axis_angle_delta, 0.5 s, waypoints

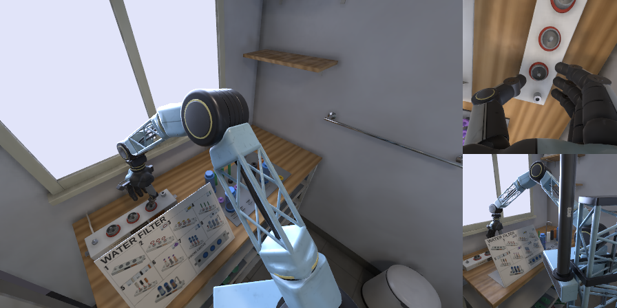R 576 550 942, -9 10 -99, 59 80 3, 53, tips 0 -39 176, 30 37 178, 0 37 178, -30 37 178. Base. Camera 25 195 1637, 76 -8 -64, -10 -99 0

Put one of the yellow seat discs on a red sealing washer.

position: 1.3 -7.7 5.3; rotation: -0.42 -0.35 -0.84 1.6; gripper: 3.6; thumb: 0.0 0.9 0.0; index: 0.0 -1.0 0.0; middle: 0.0 -1.0 0.0; ring: 0.0 -1.0 0.0
base: 0.0 0.0 0.0
